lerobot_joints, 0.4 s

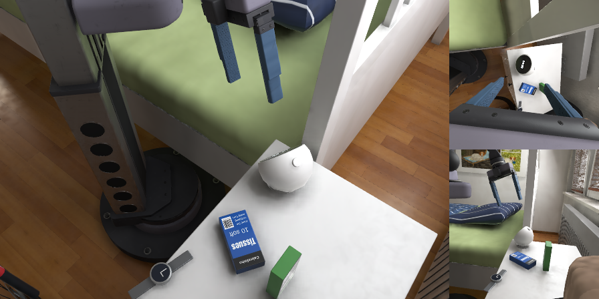R joints 52 -2 143 -11 17 110, 261 -279 902, 19 -33 -93, 44 -81 38, 111. Torso joints 757. Camera 163 -756 1391, 6 58 -81, 99 -12 -1
{"j1.pos": 51.6, "j2.pos": -1.9, "j3.pos": 143.4, "j4.pos": -11.2, "j5.pos": 16.7, "j6.pos": 110.0, "grip.pos": 87, "t1.pos": 756.8}

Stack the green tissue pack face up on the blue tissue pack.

{"j1.pos": 58.4, "j2.pos": 6.6, "j3.pos": 139.3, "j4.pos": -21.2, "j5.pos": 9.3, "j6.pos": 96.5, "grip.pos": 84, "t1.pos": 756.8}
